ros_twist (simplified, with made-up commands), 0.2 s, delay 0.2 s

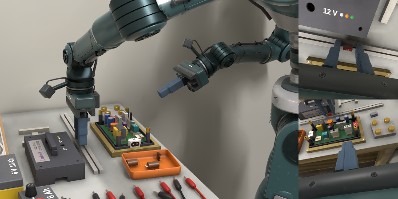R 362 27 99, 63 62 -46, 70 -71 1, 0. L 490 261 28, 1 -1 -100, 69 -72 1, 30. Base. Camera -40 1138 451, 35 -89 -30, -93 -38 3

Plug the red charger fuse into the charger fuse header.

right_twist: {linear: {x: 0.000, y: 0.000, z: 0.000}, angular: {x: 0.00, y: 0.00, z: 0.00}}
right_gripper: {position: 0.000}
left_twist: {linear: {x: 0.001, y: -0.001, z: 0.000}, angular: {x: 0.00, y: 0.00, z: 0.04}}
left_gripper: {position: 0.009}
cmd_vel: {linear: {x: 0.000, y: 0.000}, angular: {z: 0.00}}
